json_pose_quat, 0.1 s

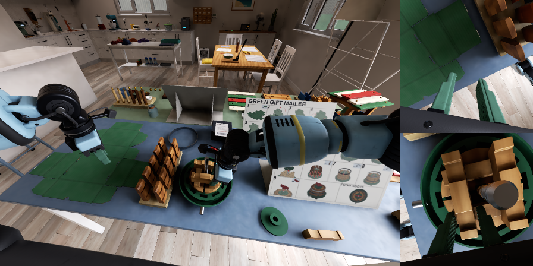R 452 -10 108, 1 26 -97, 100 -2 1, 31. L 423 366 220, 1 0 -100, -67 -74 0, 31. Base. Camera 184 10 585, 73 9 -67, 12 -99 0
{"right": {"position": [0.452, -0.010, 0.108], "rotation": [0.089, -0.707, -0.695, -0.097], "gripper": 0.031}, "left": {"position": [0.423, 0.366, 0.220], "rotation": [0.001, 0.932, -0.362, 0.003], "gripper": 0.031}, "base": [0.000, 0.000, 0.000]}

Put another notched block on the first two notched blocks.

{"right": {"position": [0.452, -0.011, 0.123], "rotation": [0.088, -0.710, -0.692, -0.097]}}
